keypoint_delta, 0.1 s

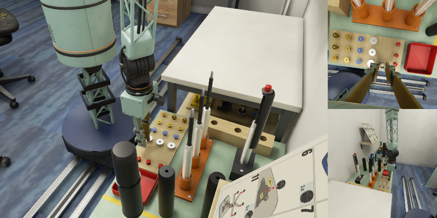R -78 727 668, 1 100 -1, -39 0 -92, 23. Base. Camera 799, 0 65 76, 100 0 0

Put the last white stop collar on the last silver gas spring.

R522451503495500495501500509 B500500500
